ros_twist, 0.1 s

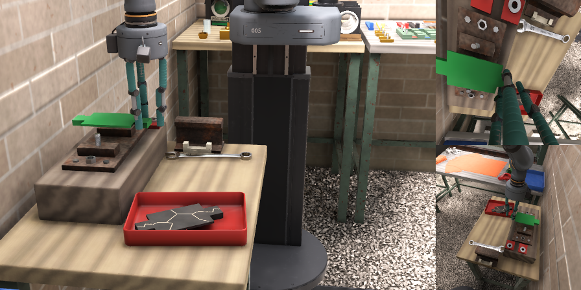R 541 -224 152, -1 0 -100, -86 51 1, 37. Base. Camera 1583 81 521, -92 -14 -37, -14 99 -1

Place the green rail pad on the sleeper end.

twist: {linear: {x: 0.001, y: -0.014, z: -0.078}, angular: {x: 0.00, y: 0.01, z: 0.03}}
gripper: {position: 0.020}
cmd_vel: {linear: {x: 0.000, y: 0.000}, angular: {z: 0.00}}
